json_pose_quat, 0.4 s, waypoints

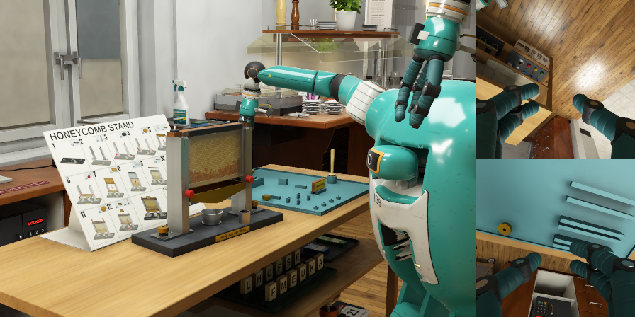R 149 -772 141, 11 -11 -99, 66 75 -1, 32, tips 0 -25 145, 12 24 147, -12 24 146. L 376 324 365, 26 -10 -96, 44 90 3, 38, tips 0 28 146, 12 -27 146, -12 -27 147. Base. Camera 1004 1061 480, -41 -89 -19, -91 41 0
{"right": {"position": [0.149, -0.772, 0.141], "rotation": [0.073, 0.353, 0.932, -0.033], "gripper": 0.032, "thumb": [0.000, -0.025, 0.145], "index": [0.012, 0.024, 0.147], "middle": [-0.012, 0.024, 0.146]}, "left": {"position": [0.376, 0.324, 0.365], "rotation": [0.137, 0.226, 0.964, -0.018], "gripper": 0.038, "thumb": [0.000, 0.028, 0.146], "index": [0.012, -0.027, 0.146], "middle": [-0.012, -0.027, 0.147]}, "base": [0.000, 0.000, 0.000]}

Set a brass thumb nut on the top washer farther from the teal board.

{"right": {"position": [0.082, -0.853, 0.072], "rotation": [0.062, 0.472, 0.879, -0.042], "thumb": [0.000, -0.025, 0.146], "middle": [-0.012, 0.024, 0.147]}}
